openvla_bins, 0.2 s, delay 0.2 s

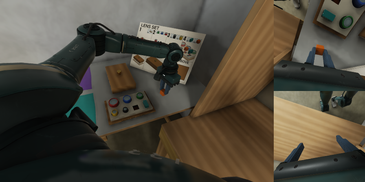R 365 242 183, 0 70 71, -75 -47 47, 110. L 141 -5 620, -1 70 72, -52 -61 59, 25. Base. Head 41 46. Camera 1370, 0 -70 -72

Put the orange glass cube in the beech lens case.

128 128 128 128 128 128 255 101 137 118 127 136 135 47 128 128 128 128 128
